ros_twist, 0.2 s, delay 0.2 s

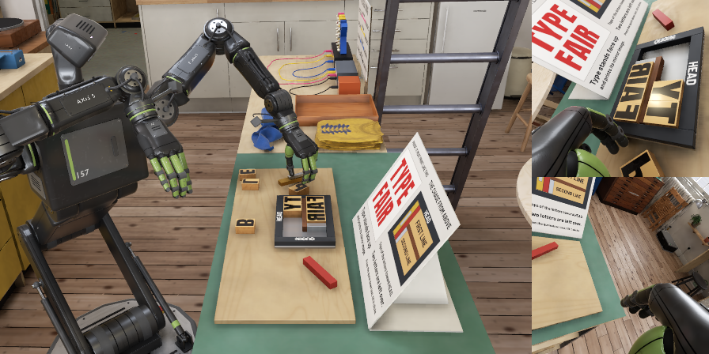R 424 30 265, 0 0 -100, 100 0 0, 96, tips 15 -12 123, 21 106 124, 4 106 125, -13 107 122, -28 104 102. L 342 489 73, 0 -1 -100, -100 0 0, 43, tips 15 -18 124, 24 -76 125, 6 -76 125, -10 -40 66, -22 -40 60. Base. Camera 1367 -485 828, -68 56 -47, 65 76 -3

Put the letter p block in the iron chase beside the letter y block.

right_twist: {linear: {x: 0.000, y: 0.000, z: 0.000}, angular: {x: 0.00, y: 0.00, z: 0.00}}
right_gripper: {position: 0.096}
right_thumb: {thumb_x: 0.000, thumb_y: 0.000, thumb_z: 0.000}
right_index: {index_x: 0.000, index_y: 0.000, index_z: 0.000}
right_middle: {middle_x: 0.000, middle_y: 0.000, middle_z: 0.000}
right_ring: {ring_x: 0.000, ring_y: 0.000, ring_z: 0.000}
right_little: {little_x: 0.000, little_y: 0.000, little_z: 0.000}
left_twist: {linear: {x: 0.001, y: 0.003, z: -0.026}, angular: {x: 0.00, y: 0.00, z: 0.00}}
left_gripper: {position: 0.043}
left_thumb: {thumb_x: 0.000, thumb_y: 0.000, thumb_z: 0.000}
left_index: {index_x: 0.000, index_y: 0.000, index_z: 0.000}
left_middle: {middle_x: 0.000, middle_y: 0.000, middle_z: 0.000}
left_ring: {ring_x: 0.000, ring_y: 0.000, ring_z: 0.000}
left_little: {little_x: 0.000, little_y: 0.000, little_z: 0.000}
cmd_vel: {linear: {x: 0.000, y: 0.000}, angular: {z: 0.00}}
